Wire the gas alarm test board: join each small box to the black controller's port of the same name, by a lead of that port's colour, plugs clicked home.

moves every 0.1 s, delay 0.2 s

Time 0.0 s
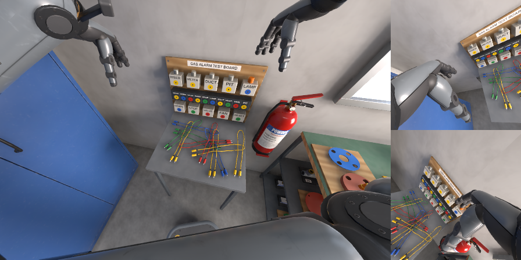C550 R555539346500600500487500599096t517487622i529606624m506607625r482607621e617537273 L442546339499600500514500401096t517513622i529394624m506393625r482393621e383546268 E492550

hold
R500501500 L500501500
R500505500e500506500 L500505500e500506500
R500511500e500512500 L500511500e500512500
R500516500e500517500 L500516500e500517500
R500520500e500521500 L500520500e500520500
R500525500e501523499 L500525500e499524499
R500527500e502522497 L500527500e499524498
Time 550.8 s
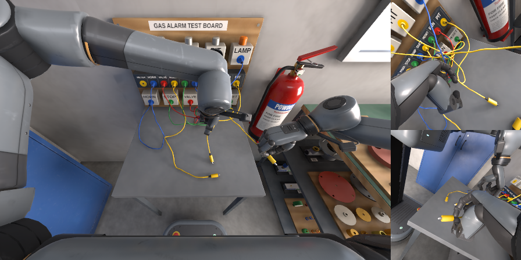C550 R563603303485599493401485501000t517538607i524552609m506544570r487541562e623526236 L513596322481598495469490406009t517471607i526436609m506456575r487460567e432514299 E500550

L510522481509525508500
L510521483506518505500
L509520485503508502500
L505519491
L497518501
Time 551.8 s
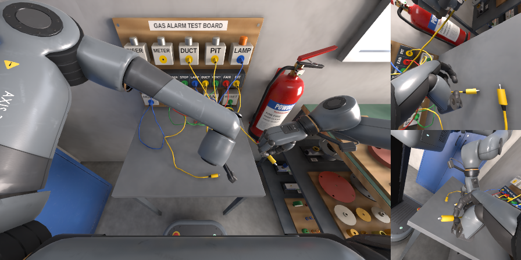C550 R563603303485599493401485501000t517538607i524552609m506544570r487541562e623526236 L518617314470593522431495428009t517471607i526436609m506456575r487460567e443520303 E500550

hold
hold
L499505499499499499500i500501500
L498510499498499498500
L497513500497499498500
L496512500498498498500
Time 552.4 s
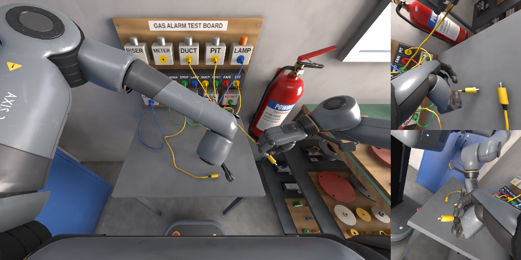C550 R563603303485599493401485501000t517538607i524552609m506544570r487541562e623526236 L517619314471594520431495427009t517471607i526436609m506456575r487460567e442521304 E500550

L496510502499499499500
L496509503
L497506503
L498504503
hold
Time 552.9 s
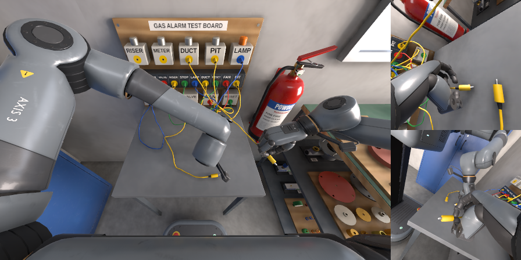C550 R563603303485599493401485501000t517538607i524552609m506544570r487541562e623526236 L515625315473595517432494427008t517471607i525437609m506456575r487460567e441525304 E500550

L499501500
hold
L500500500
hold
hold
L500501500t500499500i500501500
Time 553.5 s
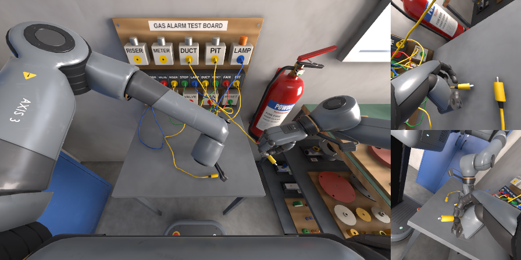C550 R563603303485599493401485501000t517538607i524552609m506544570r487541562e623526236 L515625315473595517432494427008t517471607i525437609m506456575r487460567e441525305 E500550

Lt500498499i500503499m500500499r500500499
Lt500498500i500502500m500501500r500499500
Lt500496500i500505500r500499500
Lr500500501
Li500505500
Lt500497500i500505500m500499500r500501500
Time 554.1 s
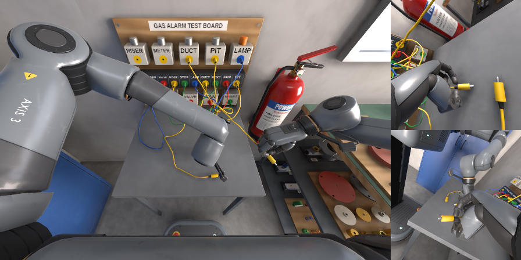C550 R563603303485599493401485501000t517538607i524552609m506544570r487541562e623526236 L515626316473595517432494427002t517468607i525441609m506457575r487459567e441525305 E500550

Lt500497500i500505500
Lt500497500i500505500
Lt500496500i500503500
Lt501497499i500503498m500500499r500500499
Lt501490495i499510494m500500497r500500497
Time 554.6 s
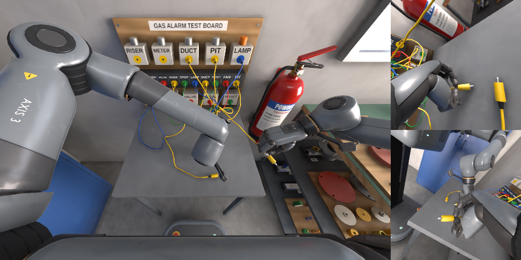C550 R563603303485599493401485501000t517538607i524552609m506544570r487541562e623526236 L515626316473595517432494427000t517465608i524447610m506456575r487460567e441525305 E500550

Lt503485492i499515490
L500499501t503485492i499515490m500500497r500500497
L500493503m500500497r500500497
L500487505t503488494i499511492m500500497r500500497
L500490503t503491496i499509494m500500497r500500497
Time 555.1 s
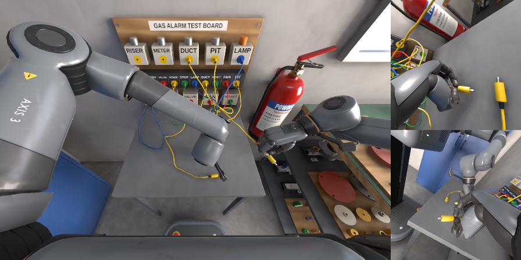C550 R563603303485599493401485501000t517538607i524552609m506544570r487541562e623526236 L515624316473595517432494427000t515462607i524449608m506456571r487460563e440524304 E500550

L500496501t503494498i500506497m500500497r500499498
Lt503497499i500503498
Li500504498m500500501r500499501
hold
Lm500500503r500500502
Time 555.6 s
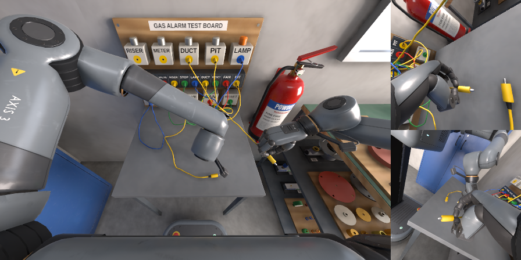C550 R563603303485599493401485501000t517538607i524552609m506544570r487541562e623526236 L515622317473595517432494427000t516463607i524449609m506456568r487459560e439523304 E500550

L498497501499498499500
L492489504498493497500
L484482508496486494500r500500501
L477479512493478490500
L473481514491473487500e464496489
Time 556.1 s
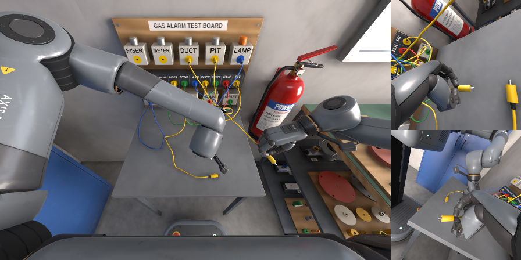C550 R563603303484599493401484501000t517538607i524552609m506544570r487541562e622526236 L511618319476596512441495420000t516463607i524449609m506456570r487459562e433521302 E500550

L472483515491470486500
L472485515491469486500
L472487515490468486500
L473488514490468487500
R499499500501499500500 L473489514490468487500
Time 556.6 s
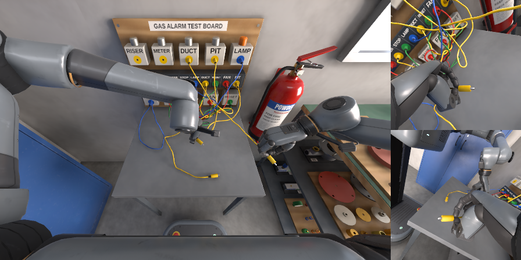C550 R563603303484599493401484501000t517538607i524552609m506544570r487541562e623526236 L497609327503599487491487401000t516463607i524449609m506456570r487459563e413521295 E500550

R497497501 L474489513491468487500
R494495502502499501500 L474490513491468487500
R492493502503499501500 L475490513490467487500e481502485
R490491503504498501500 L475491512490467487500e483501485
R488490504505497501500 L475491512491468487500e483502484
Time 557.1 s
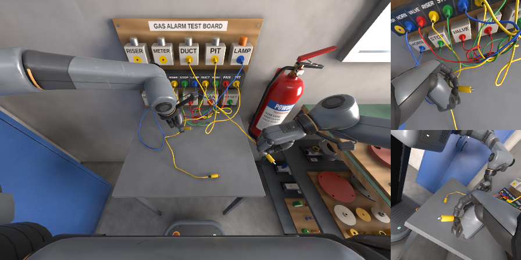C550 R560601304484599495401484499000t517538607i524552609m506544570r487541562e623526236 L484602334539590481544464418000t516463607i524449609m506456570r487459563e399524287 E500550

R484488505508496502500 L475492512491468488500
R480487506511494503500 L475492513491468488500
R477487507513493503500 L475492512490467487500
R476487508514492503500 L476492513490467487500
R475487508515491503500 L476492514490468488500
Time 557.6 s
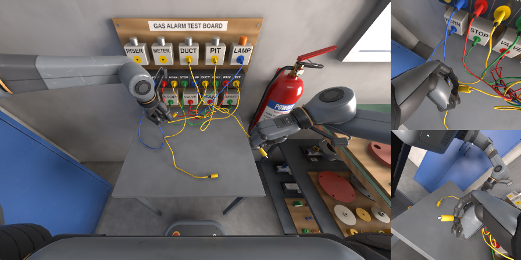C550 R551595308480597511403481487000t517537607i524552609m506544570r487541562e623527237 L471597342566575500570438465000t516463607i524449610m506456570r487459563e391526278 E500550

R475488509516491502500t501504498 L476491514491468488500
R476489509515491502500 L475492515491468488500
R476489508515490502500 L474491517490468488500t502494498i500506496e495500492
R479490507514490501500m500500499r500500499 L474492519490468487500e496500494
R482492506512491501500 L475491521491470488500t502493497i500507495m500500499r500500499e497501496
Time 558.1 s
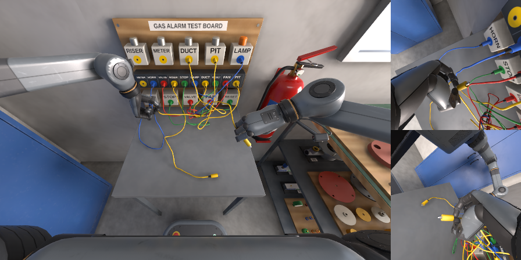C550 R537588314472590533408485464000t517538607i524552609m506544570r487541562e626538243 L458592352573561531557421521000t516463608i524449610m506456570r487459563e386527273 E500550

R484494505510493501500 L475492523492473489500
R487495505508494501500m500500499 L476492525494478491500t502491496i499508494m500500498r500500498
R491496504505496500500 L478493528497488495500
R495497502503497500500 L482495529i499510494m500500498
L489498527t502490495i499510493r500499499
